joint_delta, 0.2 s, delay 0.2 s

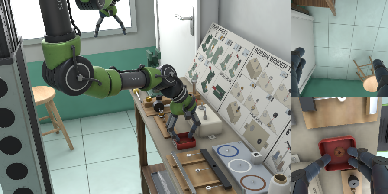R joints -30 -5 82 -27 -45 -136, 429 -53 36, -2 0 -100, -100 0 2, 32, tips 0 -25 146, 12 23 147, -12 24 147. L joints 62 32 62 -37 -112 -71, 284 730 223, 0 0 -100, -100 0 0, 126, tips 0 75 145, 12 -74 147, -12 -74 147. Torso joints 771. Base. Camera 123 -1092 689, 16 89 -42, 98 -20 -6

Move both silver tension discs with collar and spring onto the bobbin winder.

R468499554501439506499t500501499m500499500 L500500499500500500500 B500500500
